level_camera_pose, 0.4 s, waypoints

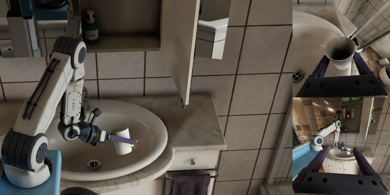R 40 881 633, -35 7 93, 93 14 34, 80. L -50 1247 1174, 79 54 30, 59 -52 -61, 64. Camera 1323, 2 66 75, 100 -2 0
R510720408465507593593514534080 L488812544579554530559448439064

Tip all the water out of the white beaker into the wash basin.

L488812541585548521552424462058
